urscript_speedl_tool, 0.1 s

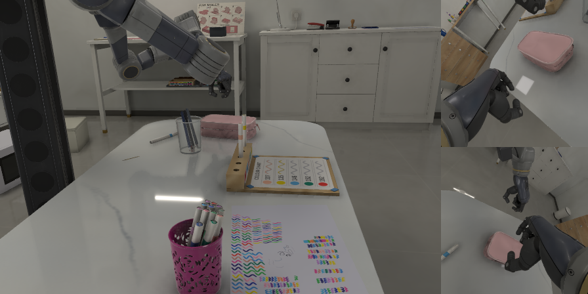R -60 225 1315, 3 100 -5, 44 3 90, 28, tips 16 17 108, 16 75 108, 6 43 74, -10 40 66, -21 39 59. L -13 309 1500, 0 100 0, -79 0 61, 12, tips 17 -28 106, 17 -66 108, 7 -44 74, -10 -40 66, -21 -39 60. Base. Camera 404, -1 33 95, 100 3 0

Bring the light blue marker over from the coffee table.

speedl(in_tool([0.095, -0.018, 0.078, 0.04, -0.06, -1.01]), a=5) # right
rq_move(215) # right
set_thumb([0.001, 0.012, 0.004]) # right
set_index([0.004, 0.025, -0.002]) # right
set_middle([0.000, 0.000, 0.000]) # right
set_ring([0.000, 0.000, 0.000]) # right
set_little([0.000, 0.000, 0.000]) # right
speedl(in_tool([0.000, 0.000, 0.000, 0.00, 0.00, 0.00]), a=5) # left
rq_move(222) # left
set_thumb([0.000, 0.000, 0.000]) # left
set_index([0.000, 0.000, 0.000]) # left
set_middle([0.000, 0.000, 0.000]) # left
set_ring([0.000, 0.000, 0.000]) # left
set_little([0.000, 0.000, 0.000]) # left
set_base([0.000, 0.000, 0.00])
